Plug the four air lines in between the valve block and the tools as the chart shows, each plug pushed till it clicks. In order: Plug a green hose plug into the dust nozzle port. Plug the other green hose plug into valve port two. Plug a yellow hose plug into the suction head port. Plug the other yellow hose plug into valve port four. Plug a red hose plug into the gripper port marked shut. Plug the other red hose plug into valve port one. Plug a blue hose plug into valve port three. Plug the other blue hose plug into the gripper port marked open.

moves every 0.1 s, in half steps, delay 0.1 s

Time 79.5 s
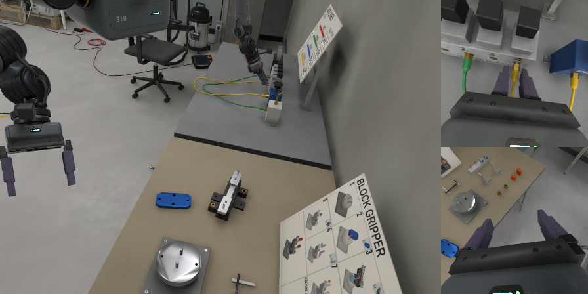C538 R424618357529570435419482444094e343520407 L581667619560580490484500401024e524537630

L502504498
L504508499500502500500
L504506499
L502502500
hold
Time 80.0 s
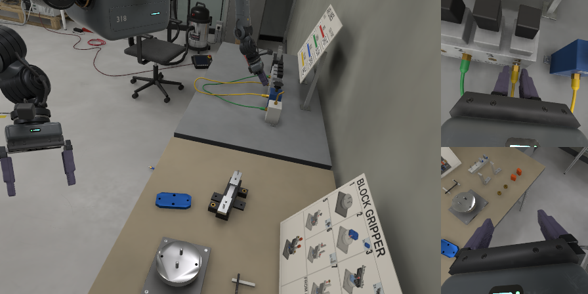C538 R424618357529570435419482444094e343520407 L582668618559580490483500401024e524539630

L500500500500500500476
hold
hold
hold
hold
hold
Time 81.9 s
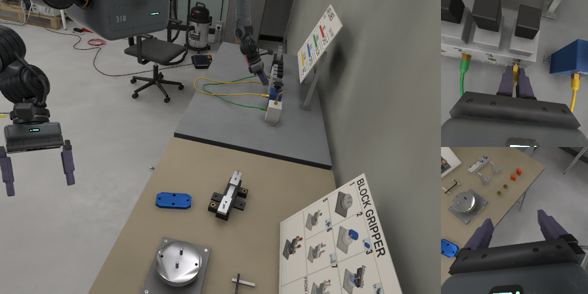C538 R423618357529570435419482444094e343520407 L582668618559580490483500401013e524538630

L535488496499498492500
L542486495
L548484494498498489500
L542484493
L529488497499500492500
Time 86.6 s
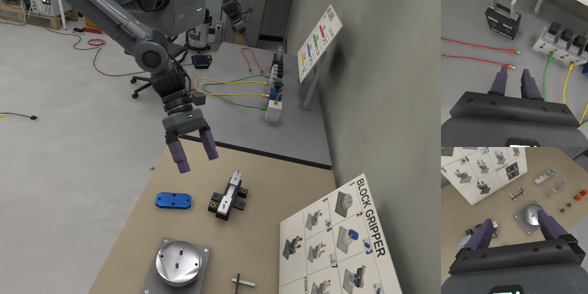C538 R503618388545571445436482425094e410520415 L555635679560580506510500400031e519506668

hold
hold
hold
hold
hold
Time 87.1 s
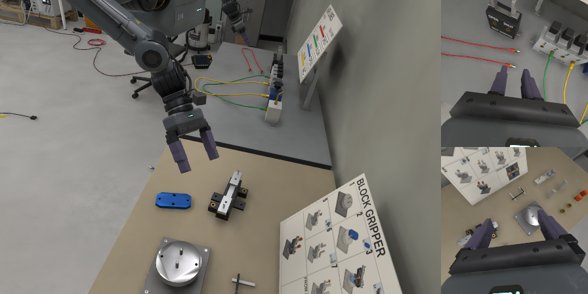C538 R502618388545570445436482425094e411520415 L555636678560580506510500400031e519506669

L526522513500508500510
L552540526500518500500
L555538524500534500500
L543528518500548498500
L534522516500554498500
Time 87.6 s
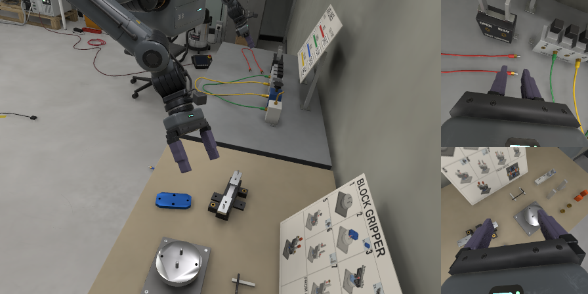C538 R502618388545570445437482425094e411520415 L563642682560580497495500400031e522513672

L532518516500556500500
L530518514500556500500
L526518513500554500500
L524518513500554498500
L524516514500556498500
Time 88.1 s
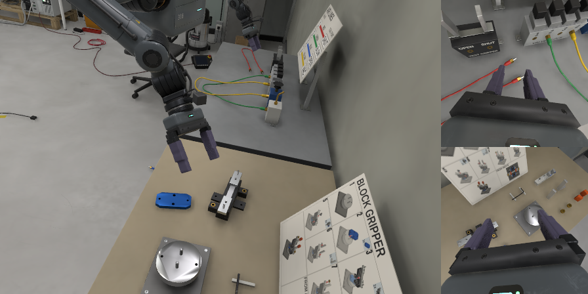C538 R502618388545570445437482425094e411520415 L573648686549580464441500420041e526525675

L526518515500556500500
L528522515498554500500
L531538510498550500500
L534554504500546500500
L528558491500528500500
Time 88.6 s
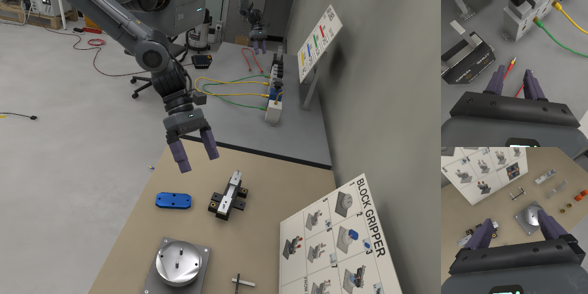C538 R502618388545571445437482425094e411520415 L580656690525579444409500460041e530546677

L519554483
L508534489
L502510498502500498500
L501500504
hold
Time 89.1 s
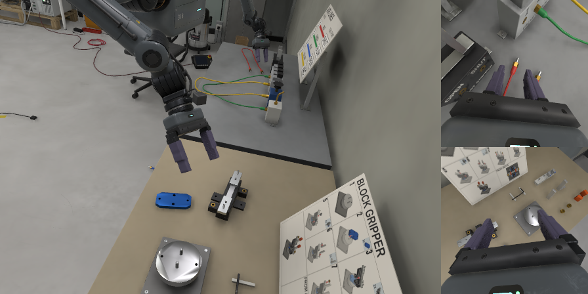C538 R502618388545570445437482425094e411520415 L584665687520579442405501468041e531559676

hold
hold
hold
L500500500
L498500498
hold
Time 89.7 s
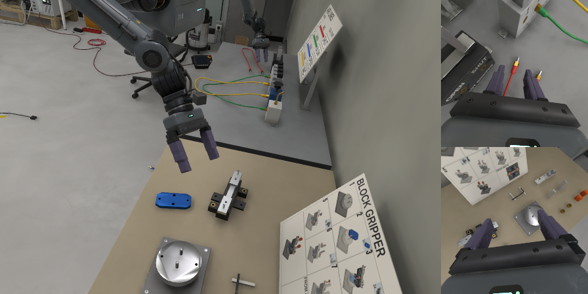C538 R502618388545570445437482425094e411520415 L584666687520579442405501467041e531559676

hold
hold
L505518483500506502496
L510538467500514502500
L508546469498514500500
L503544484500508500500
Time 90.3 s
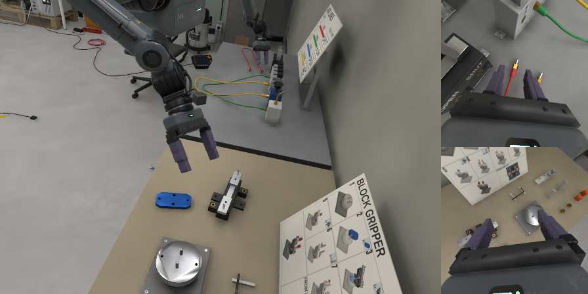C538 R502618388545570445437482425094e411520415 L585670684517579441404500472038e532561675

L501536496502504500500
L502526500
L500514500
hold
hold
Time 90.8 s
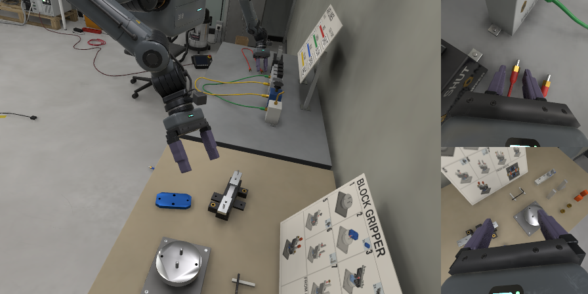C538 R502618388545570445437482425094e411520415 L585678681514579440403500476037e533570673

L500500502500500500463
L500500500
hold
hold
hold
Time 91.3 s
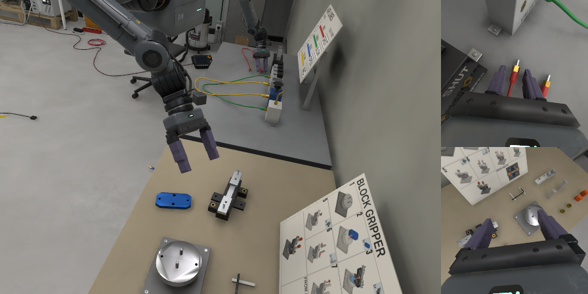C538 R502618388545570445437482425094e411520415 L585678681514579440403500476035e533569673

hold
hold
hold
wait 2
L499474504
L496446509500496500500
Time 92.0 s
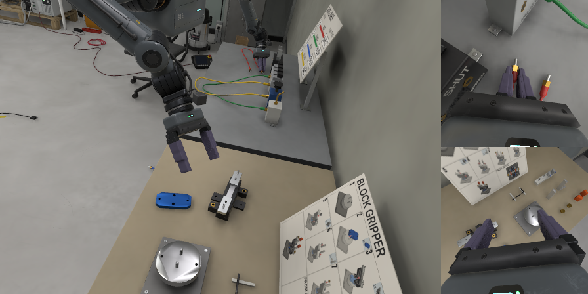C538 R502618388545570445437482425094e411520415 L585678682514579440403500476013e533569673

L497438518500482500500
L496446520500466500500
L495466515498456500500
L497484514498450500500
L499494514500448500500
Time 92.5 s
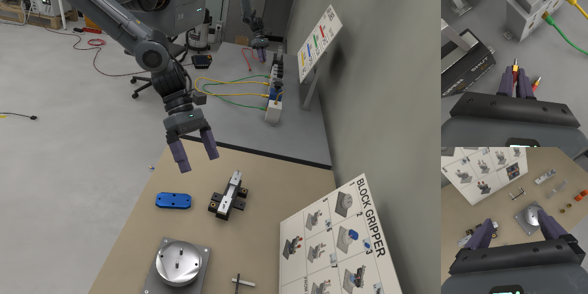C538 R502618388545570445437482425094e411520415 L584665686530579447413500451013e531553677

L501496516500450500500
L501498516500450500500
L501500516500450500500
L503500517502450500500
L503500517502450500500
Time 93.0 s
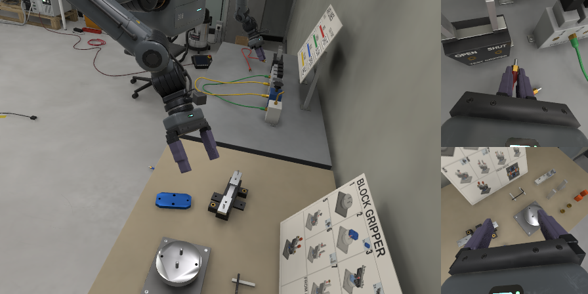C538 R502618388545570445437482425094e411520415 L585664690552579467447500415013e530545677

L505500517500452500500
L509506516500456500500e491488503
L521516510500470500500
L530522501500486500500
L520516500502494500500
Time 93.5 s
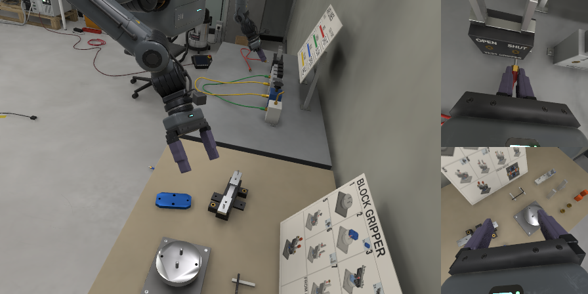C538 R502618388545570445437482425094e411520415 L588666694560579488481500402013e529541678

hold
hold
L500500500
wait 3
L500502500
hold
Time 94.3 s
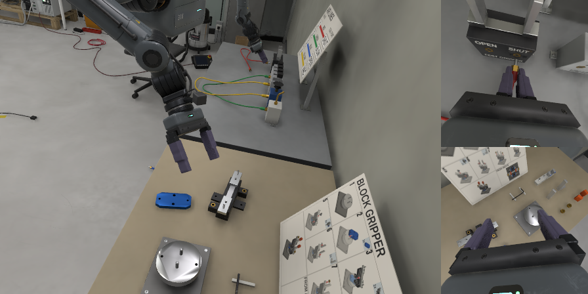C538 R502618388545570445437482425094e411520415 L590668694560579490483500401013e529543677

hold
hold
L504498499
L511498498
L515500497
L515500497
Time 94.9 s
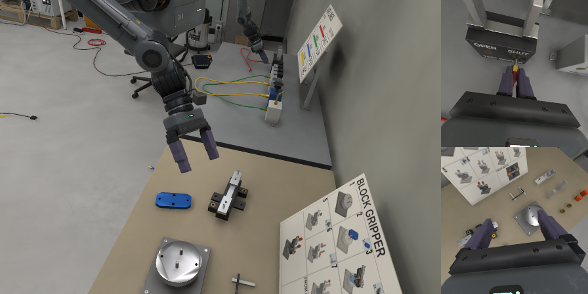C538 R502618388545570445437482425094e411520415 L591668694560579490483500401013e529543677

L515498497
L515498497498500498500
L517498495
L521496494499500496500
L526494492
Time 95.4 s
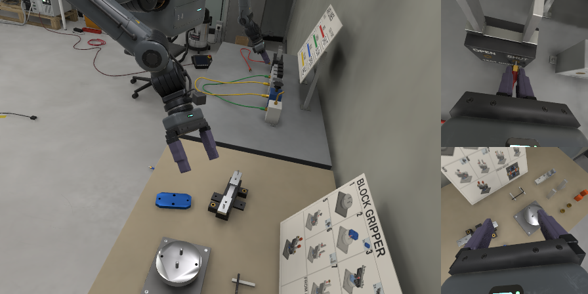C538 R502618388545571445437482425094e411520415 L594668693560579490483500401013e529544677

L526492492499502494500
L530492491
L536490490497500491500
L541488489
L543488489
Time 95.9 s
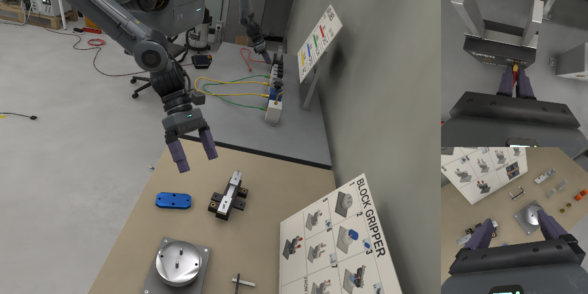C538 R501618388545571445437482425094e411520415 L596668693561579490483500401013e529544677

L524492492497502493500
L511496496499500496500
L500500498500500498500
L494502501500500500500
L494502501
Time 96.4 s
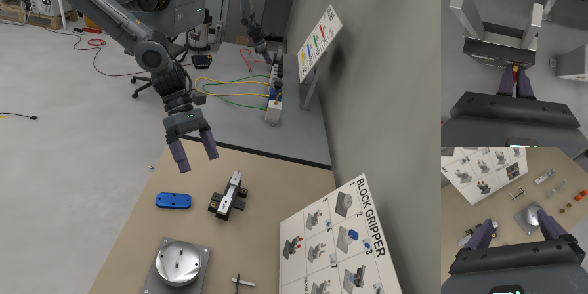C538 R502618388545570445436482425094e411520415 L596668693560579490483501401013e530544677

L494502499
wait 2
L496502499500500502518
L498500498
L498500500500500500500
L496498499
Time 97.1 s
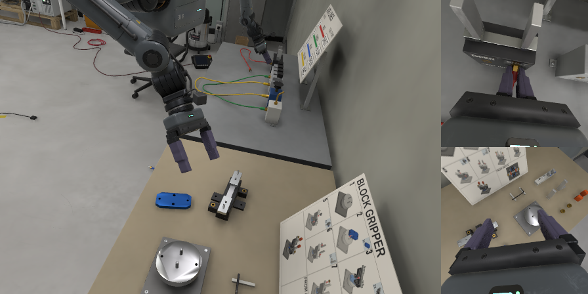C538 R502618388545570445437482425094e411520415 L596668693560579490483500401013e530545677

hold
L500496502
L498496500
L494494501
L483478503
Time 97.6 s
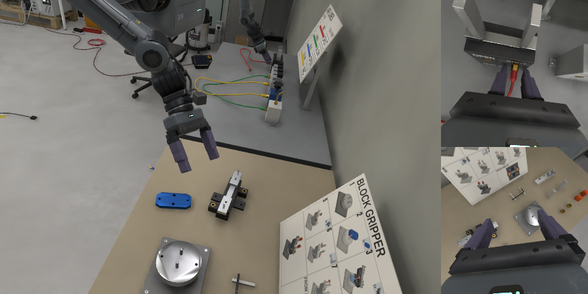C538 R502618388545570445437482425094e411520415 L596667693560579490483500401031e530544677

L471458505500504500500
L454444506500516500500
L442446504498528500510
L449468499498542500500
L460492497500550500500
